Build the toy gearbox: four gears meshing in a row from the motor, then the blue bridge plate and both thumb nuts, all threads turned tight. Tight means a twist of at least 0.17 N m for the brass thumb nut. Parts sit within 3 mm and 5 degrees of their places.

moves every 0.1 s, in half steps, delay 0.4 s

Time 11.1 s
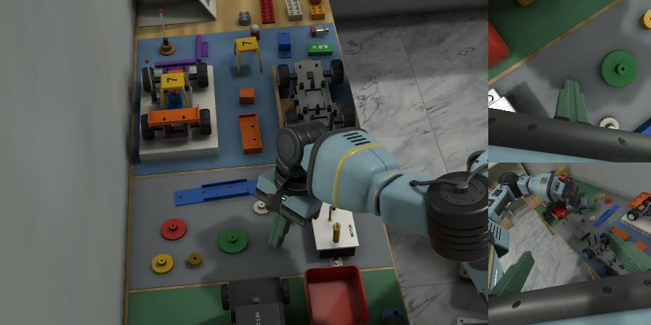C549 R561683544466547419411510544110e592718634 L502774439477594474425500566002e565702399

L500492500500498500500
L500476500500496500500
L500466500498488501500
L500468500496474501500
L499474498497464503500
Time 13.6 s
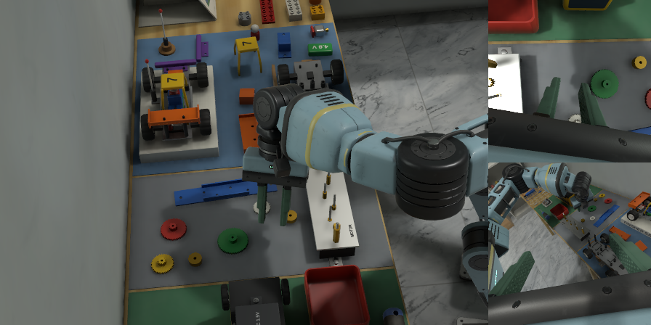C549 R561683544466547419411510544110e592718634 L500763444490589456403500523028e556695412

L488500538500536500500
L488500532501532502500
L492506524501524502500
L496504514500512500500
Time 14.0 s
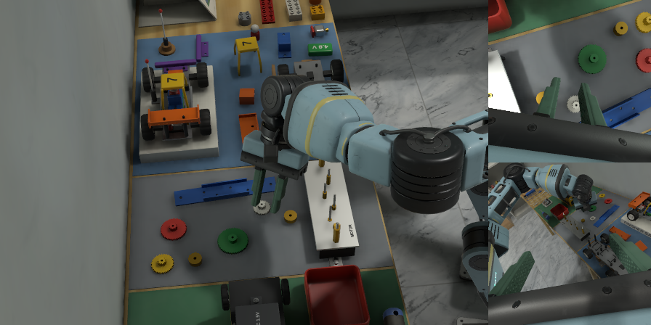C549 R561683544466547419411510544110e592718634 L497763452478589460413500549028e554695414

L499502504
hold
hold
hold
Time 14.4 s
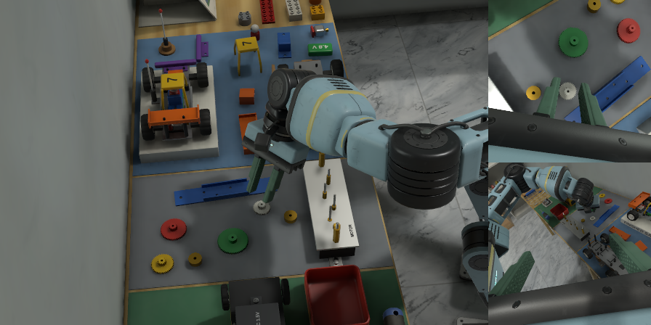C549 R561683544466547419411510544110e592718634 L495763459469589466426500568028e553695415

L500516500
L500530500
L501538502
L501538502
L500532500502502499500
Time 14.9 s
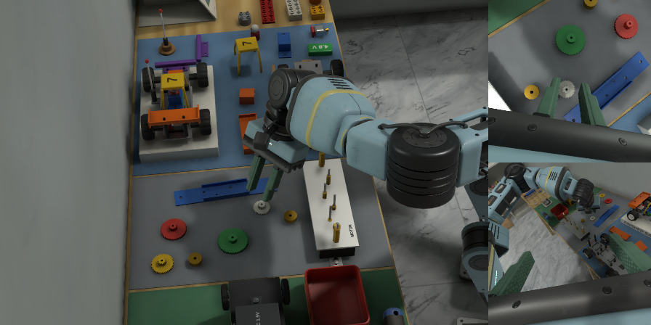C549 R561683544466547419411510544110e592718634 L495764460469589467427500569028e553695416

L500522500e499518498
L499512498500500500500
hold
hold
